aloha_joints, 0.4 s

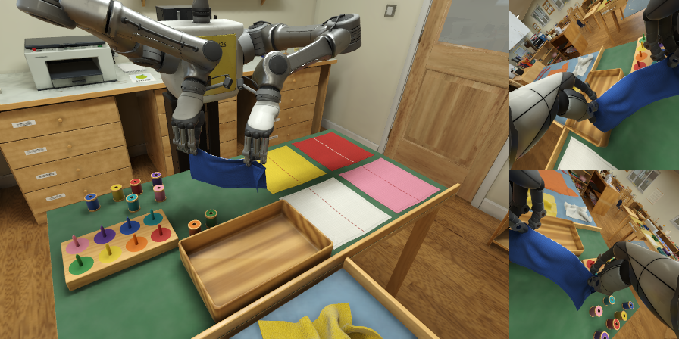R joints 109 66 -102 130 -105 90 -50, 480 -237 963, 0 0 -100, 69 -72 0, 0, tips 19 51 132, 25 64 133, 4 54 136, -11 56 132. L joints 97 35 -89 110 63 -51 62, 604 -117 963, 0 0 -100, -69 72 0, 0, tips 21 -65 127, 26 -76 135, 5 -41 129, -11 -59 132. Torso joints 645. Base. Camera 1156 -494 1360, -69 47 -55, 55 84 4
[1.694, 0.617, -1.561, 1.920, 1.094, -0.885, 1.088, 0.00, 0.021, -0.065, 0.127, 0.026, -0.076, 0.135, 0.005, -0.041, 0.129, -0.011, -0.059, 0.132, 1.908, 1.153, -1.787, 2.261, -1.834, 1.569, -0.867, 0.00, 0.019, 0.051, 0.132, 0.025, 0.064, 0.133, 0.004, 0.054, 0.136, -0.011, 0.056, 0.132, 0.645, 0.000, 0.000, 0.000]

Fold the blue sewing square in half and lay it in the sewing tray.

[1.692, 0.602, -1.559, 1.907, 1.038, -0.991, 1.264, 0.00, 0.022, -0.084, 0.113, 0.022, -0.055, 0.128, 0.005, -0.040, 0.129, -0.011, -0.059, 0.132, 1.886, 1.245, -1.793, 2.202, -1.922, 1.431, -1.150, 0.00, 0.023, 0.083, 0.113, 0.023, 0.049, 0.127, 0.006, 0.039, 0.128, -0.011, 0.056, 0.132, 0.645, 0.000, 0.000, 0.000]
